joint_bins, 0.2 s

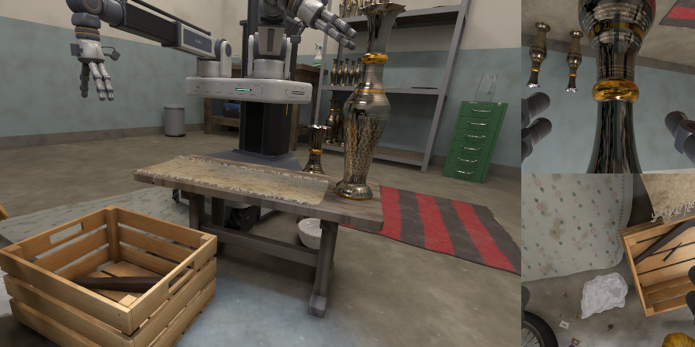R joints -13 93 215 0 -93 -77, 667 -23 559, 0 0 -100, 0 100 0, 126, tips 0 -75 146, 12 74 147, -12 74 147. L joints 36 102 7 -53 -81 -21, 328 611 726, -25 80 -55, -96 -29 2, 95, tips 0 57 145, 12 -56 147, -12 -55 146. Torso joints 265. Camera 1040 886 593, -77 -57 -29, -60 80 6

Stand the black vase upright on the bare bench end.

128 128 128 128 128 128 255 128 128 128 128 128 128 128 128 128 118 131 125 126 119 131 193 128 128 128 128 128 128 128 128 128 128
